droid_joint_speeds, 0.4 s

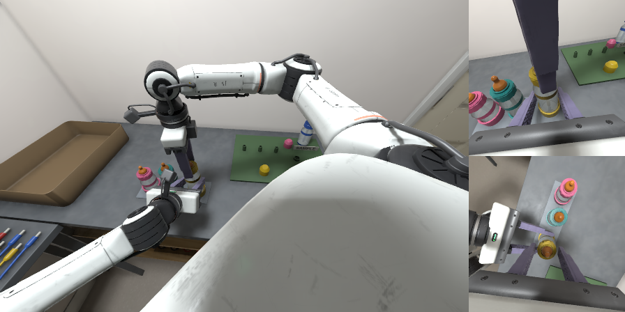R joints 91 46 -86 106 -89 94 -169, 450 -199 154, 1 0 -100, 76 -65 1, 59. L joints 68 9 -98 102 -162 48 -117, 449 -199 76, 49 -66 -57, -80 -59 0, 53. Torso joints 377. Base. Head -47 45. Camera 125 -59 528, 48 -51 -71, -73 -68 0

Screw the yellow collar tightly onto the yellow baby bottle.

[0.00, 0.00, 0.00, 0.00, 0.00, 0.00, -0.02, 0.66, 0.00, 0.00, 0.00, 0.00, 0.00, 0.00, 0.00, 0.64, 0.000, 0.000, 0.000, 0.000, 0.00, 0.00]
